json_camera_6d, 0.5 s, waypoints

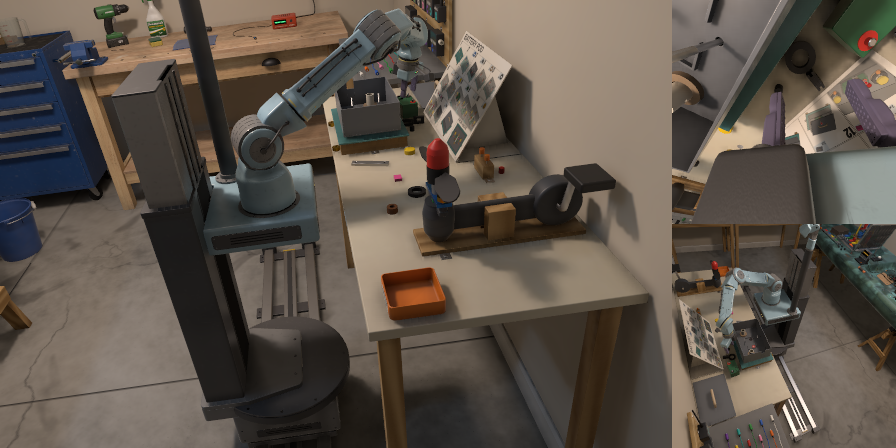R 223 -429 1795, -4 79 62, 57 -49 66, 58. Base. Camera 1539, -11 -85 -52
{"arm": {"position": [0.223, -0.429, 1.795], "rotation": [-0.818, -0.382, 0.430, 0.574, -0.485, 0.660], "gripper": 0.058}, "base": [0.000, 0.000, 0.000]}

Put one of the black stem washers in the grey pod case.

{"arm": {"position": [0.232, -0.376, 1.827], "rotation": [-0.963, -0.193, 0.188, 0.263, -0.533, 0.804], "gripper": 0.058}, "base": [0.000, 0.000, 0.000]}
